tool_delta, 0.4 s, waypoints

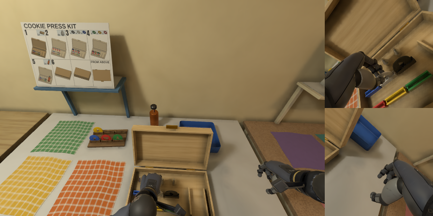R 379 537 236, 0 100 -1, 3 1 100, 27, tips 15 18 124, 15 76 125, 6 44 75, -10 40 66, -22 39 59. L -28 630 242, -4 99 9, -16 9 -98, 3, tips 15 -38 125, 23 -57 125, 5 -55 126, -10 -43 56, -22 -42 51. Base. Head 1 38. Camera 689, 0 62 79, 100 0 0

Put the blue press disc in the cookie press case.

R500500500500500500499t500500500i500499500m500500500r500500500l500500500 L499500500500500500525t500513499i500488500m500487499r500504504l501502506
